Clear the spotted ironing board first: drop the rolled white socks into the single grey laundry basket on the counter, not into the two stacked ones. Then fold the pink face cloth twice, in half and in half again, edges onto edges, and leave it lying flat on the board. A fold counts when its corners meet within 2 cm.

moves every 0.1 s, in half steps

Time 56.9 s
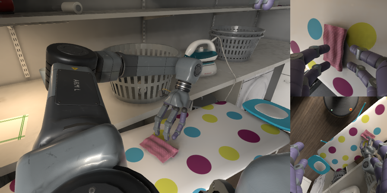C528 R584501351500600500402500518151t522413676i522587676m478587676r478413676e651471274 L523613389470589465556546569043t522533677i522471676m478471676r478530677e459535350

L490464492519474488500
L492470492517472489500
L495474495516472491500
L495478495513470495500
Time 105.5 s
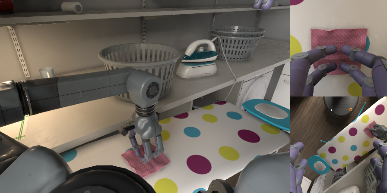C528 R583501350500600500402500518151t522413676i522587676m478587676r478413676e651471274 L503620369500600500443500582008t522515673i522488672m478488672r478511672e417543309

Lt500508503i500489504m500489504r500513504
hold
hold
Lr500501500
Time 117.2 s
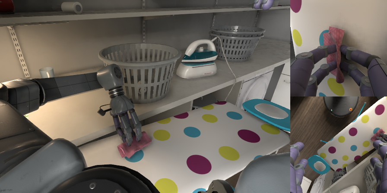C528 R583501350500600500402500518151t522413676i522587676m478587676r478413676e651471274 L489620388531585457451553569004t522511676i522488677m478489677r478511676e425545322

L502498500t500510499i500493498m500492498r500508499
Lt500517500i500484499m500483499r500516500
Lt500517501i500482500m500482500r500518501
Li500487501r500513501
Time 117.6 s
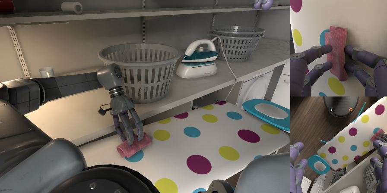C528 R583501350500600500402500518151t522413676i522587676m478587676r478413676e651471274 L490620388531585457451553569031t522524675i522474676m478474676r478525676e425545322

Lt500508501i500495500m500495500r500506500
Lt500507501
Lt500507501r500503500
hold
L498504500t500508502r500504501
L498502500
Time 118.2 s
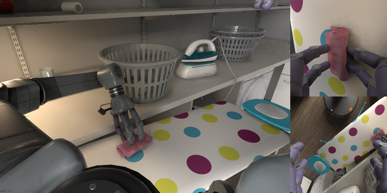C528 R584501350500600500402500518151t522413676i522587676m478587676r478413676e651471274 L490619388531585457451553569036t522527675i522471676m478471676r478528675e425545322

Lt500508502
hold
L498500502t500507502
L492490510
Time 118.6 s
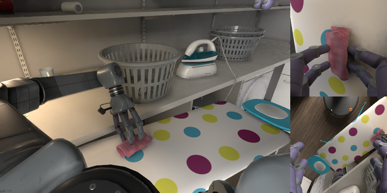C528 R584501350500600500402500518151t522413676i522587676m478587676r478413676e651471274 L489619388531585457451553569040t522530676i522471676m478471676r478530676e425545322

L488478518504504501500t500506502r500499500e505486505
L493470511509510504500t500501500
L500464500515518507500t500496499
L506464493520522511500t500494499
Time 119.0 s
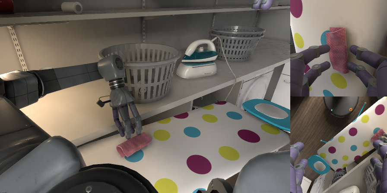C528 R583501350500600500402500518151t522413676i522587676m478587676r478413676e651471274 L488613390525588461455547576043t522533677i522471676m478471676r478530676e425542322

L508462492522524511500r500499500
L508468492519528508500
L506474491517530508500
L506480493515530505500
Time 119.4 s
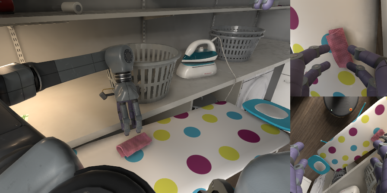C528 R583501350500600500402500518151t522413676i522587676m478587676r478413676e651471274 L489606389511595472472530591038t522529676i522471676m478471676r478529676e423539319

L505482495512532501500
L504486493510532500500
L504488493510532500500
L505488495510532500500
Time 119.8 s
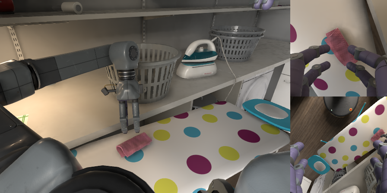C528 R583501350500600500402500518151t522413676i522587676m478587676r478413676e651471274 L489603388505597478492523597038t522529676i522471676m478471676r478529676e422538318

L505490495509534498500
L503492495509534498500
L503492495508532500500
L503492495508532500500
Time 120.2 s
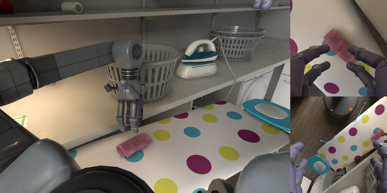C528 R583501350500600500402500518151t522413676i522587676m478587676r478413676e651471274 L490601387501599484518516597038t522529676i522471676m478471676r478529676e421538316

L503494497507534497500e494496490
L503494495507534497500
L503494495507534497500
L503494495507534497500
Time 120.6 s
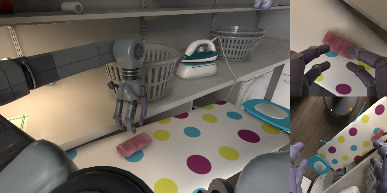C528 R583501350500600500402500518151t522413676i522587676m478587676r478413676e651471274 L491600386499600490546509588038t522529676i522471676m478471676r478529676e420538314

L503494497507532497500
L503494497507532497500
L503496495507534497500
L503494495507534497500
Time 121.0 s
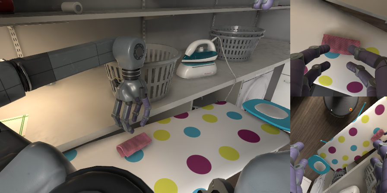C528 R583501350500600500402500518151t522413676i522587676m478587676r478413676e651471274 L492599385499600496567504574038t522529676i522471676m478471676r478529676e419538312

L503494495507532497500
L501494496506530499500
L501496496504526499500
L500498498502514498500
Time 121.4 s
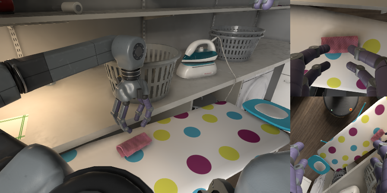C528 R583501350500600500402500518151t522413676i522587676m478587676r478413676e651471274 L492598385500600500581500559038t522529676i522471676m478471676r478529676e417539310

hold
hold
L481514492
L460530485
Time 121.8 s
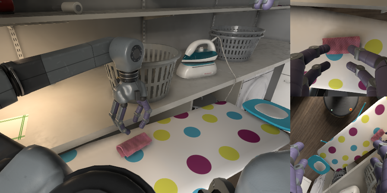C528 R584501350500600500402500518151t522413676i522587676m478587676r478413676e651471274 L489600383500600500581500558038t522529676i522471676m478471676r478529676e417540308

L447542480
L442546477
L444546477
L451542483
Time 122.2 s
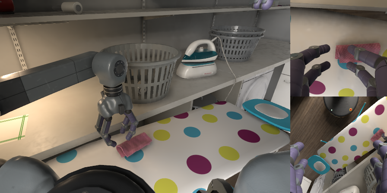C528 R583501350500600500402500518151t522413676i522587676m478587676r478413676e651471274 L477610379500600500581500558038t522529676i522471676m478471676r478529676e412544297

L465536492
L480530500
L488526506
L490524508
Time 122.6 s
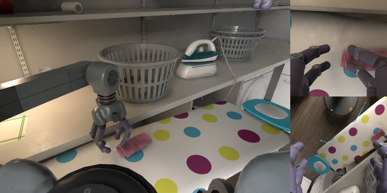C528 R583501350500600500402500518151t522413676i522587676m478587676r478413676e651471274 L473616379500600500581500558038t522529676i522471676m478471676r478529676e411546293

L492520507
L494516507
L494510507
L492506507
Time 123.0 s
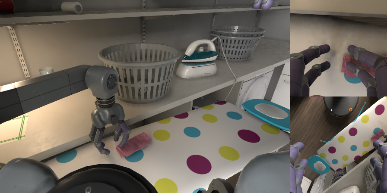C528 R583501350500600500402500518151t522413676i522587676m478587676r478413676e651471274 L471620381500600500581500558038t522529676i522471676m478471676r478529676e411546293

L492502507
L492500507
L494500507
L495502505
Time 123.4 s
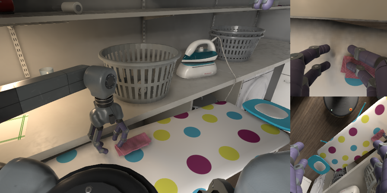C528 R583501350500600500402500518151t522413676i522587676m478587676r478413676e651471274 L469620382500600500581500558038t522529676i522471676m478471676r478529676e411546294

L495504503
L498506502
hold
L500502500
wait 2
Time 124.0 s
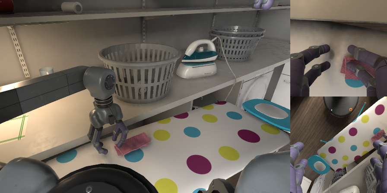C528 R583501350500600500402500518151t522413676i522587676m478587676r478413676e651471274 L469621382500600500581500558038t522529676i522471676m478471676r478529676e411546294

L500482500500498500500
L500466498500492500500
L503470497500480500500
L503480495500470500500
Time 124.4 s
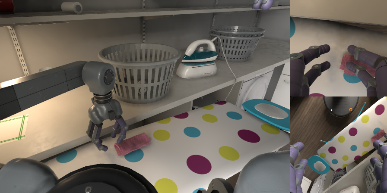C528 R583501350500600500402500518151t522413676i522587676m478587676r478413676e651471274 L469616382501600500576500564038t522529676i522471676m478471676r478529676e411546293

L504488493500464500500
L504494493500464502500
L506494493500464502500
L505494495500464500500
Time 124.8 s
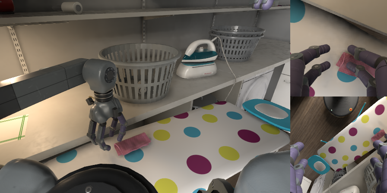C528 R583501350500600500402500518151t522413676i522587676m478587676r478413676e651471274 L470614381500600500556500583038t522529676i522471676m478471676r478529676e411546292

L504494493500464500500
L504494493500464500500
L506496493500464500500
L506496493500464500500
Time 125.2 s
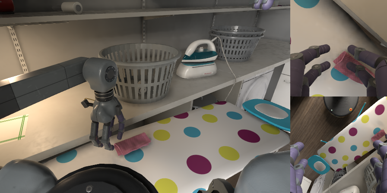C528 R583501350500600500402500518151t522413676i522587676m478587676r478413676e651471274 L470613379500600500534500594038t522529676i522471676m478471676r478529676e410546292

L504494493500464500500
L504494493500464500500
L506494493498464500500
L506494493498464500500
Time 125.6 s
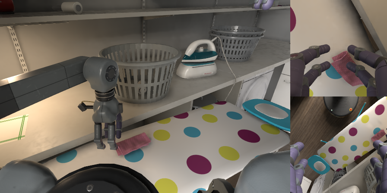C528 R583501350500600500402500518151t522413676i522587676m478587676r478413676e651471274 L471612378500600500503500600038t522529676i522471676m478471676r478529676e410546291

L503494495500468500500
L503496495500474500500e499506496
L503498497500484500500
hold
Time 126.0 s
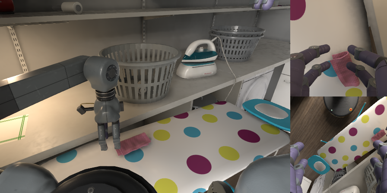C528 R583501350500600500402500518151t522413676i522587676m478587676r478413676e651471274 L472611376500600500483500599038t522529676i522471676m478471676r478529676e410546291

hold
hold
L500506500502502500500t500491500i500508500m500508500r500491500
L498510500506502501500t500497499i500503499m500503499r500496499
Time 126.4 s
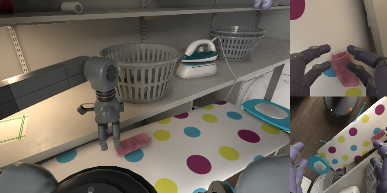C528 R583501350500600500402500518151t522413676i522587676m478587676r478413676e651471274 L472612377500600501484499599031t522525676i522474676m478474676r478525676e410546290

L498514500506502499500t500490497i500513496m500513496r500487496
L498514500506502499500t500495500i500504500m500505500r500495500
L500514500506502501500t500497501i500502501m500502501r500497501
L500514500506504501500t500498501i500500502m500500502r500499502
